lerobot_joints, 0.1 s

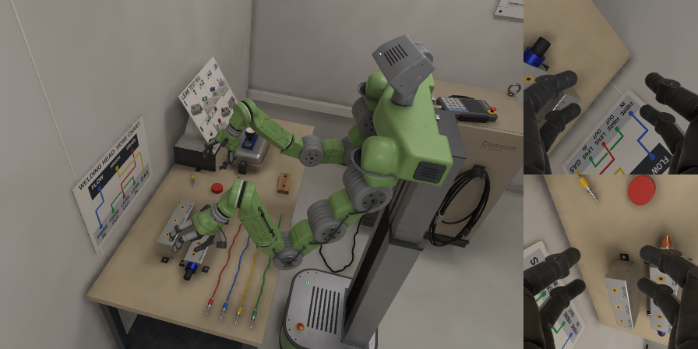R joints -15 6 69 53 133 130 -25, 622 -52 211, 42 11 -90, -90 15 -40, 56, tips 18 -36 147, 18 36 146, -18 36 147, -18 -36 146. L joints 22 33 -5 129 110 159 -47, 561 395 251, 60 24 -76, 51 62 60, 64, tips 18 40 147, 18 -40 147, -18 -39 146, -18 39 146. Torso joints 682. Base. Camera 236 1013 1136, 14 -74 -66, -97 -24 7
{"right_j1.pos": -15.0, "right_j2.pos": 6.4, "right_j3.pos": 69.2, "right_j4.pos": 53.4, "right_j5.pos": 133.2, "right_j6.pos": 129.9, "right_j7.pos": -24.6, "right_grip.pos": 44, "right_thumb_x.pos": 18.0, "right_thumb_y.pos": -36.1, "right_thumb_z.pos": 146.6, "right_index_x.pos": 18.4, "right_index_y.pos": 35.7, "right_index_z.pos": 146.4, "right_middle_x.pos": -18.4, "right_middle_y.pos": 35.7, "right_middle_z.pos": 146.5, "right_ring_x.pos": -18.4, "right_ring_y.pos": -35.6, "right_ring_z.pos": 146.3, "left_j1.pos": 22.4, "left_j2.pos": 33.4, "left_j3.pos": -5.3, "left_j4.pos": 129.1, "left_j5.pos": 110.2, "left_j6.pos": 159.4, "left_j7.pos": -47.5, "left_grip.pos": 51, "left_thumb_x.pos": 18.4, "left_thumb_y.pos": 40.2, "left_thumb_z.pos": 146.5, "left_index_x.pos": 18.4, "left_index_y.pos": -39.9, "left_index_z.pos": 146.6, "left_middle_x.pos": -18.4, "left_middle_y.pos": -39.3, "left_middle_z.pos": 146.2, "left_ring_x.pos": -18.4, "left_ring_y.pos": 39.5, "left_ring_z.pos": 146.2, "t1.pos": 682.5, "forward.pos": 0.0, "left.pos": 0.0, "turn_left.pos": 0.0}

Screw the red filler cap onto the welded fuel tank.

{"right_j1.pos": -13.8, "right_j2.pos": 8.5, "right_j3.pos": 67.8, "right_j4.pos": 47.3, "right_j5.pos": 134.4, "right_j6.pos": 128.9, "right_j7.pos": -37.4, "right_grip.pos": 45, "right_thumb_x.pos": 18.0, "right_thumb_y.pos": -36.3, "right_thumb_z.pos": 146.6, "right_index_x.pos": 18.4, "right_index_y.pos": 35.2, "right_index_z.pos": 146.3, "right_middle_x.pos": -18.4, "right_middle_y.pos": 35.5, "right_middle_z.pos": 146.5, "right_ring_x.pos": -18.4, "right_ring_y.pos": -35.9, "right_ring_z.pos": 146.3, "left_j1.pos": 22.4, "left_j2.pos": 33.5, "left_j3.pos": -5.4, "left_j4.pos": 129.1, "left_j5.pos": 110.2, "left_j6.pos": 159.3, "left_j7.pos": -47.3, "left_grip.pos": 51, "left_thumb_x.pos": 18.4, "left_thumb_y.pos": 40.3, "left_thumb_z.pos": 146.5, "left_index_x.pos": 18.4, "left_index_y.pos": -40.2, "left_index_z.pos": 146.6, "left_middle_x.pos": -18.4, "left_middle_y.pos": -38.9, "left_middle_z.pos": 146.3, "left_ring_x.pos": -18.4, "left_ring_y.pos": 39.8, "left_ring_z.pos": 146.2, "t1.pos": 682.4, "forward.pos": 0.0, "left.pos": 0.1, "turn_left.pos": 0.0}
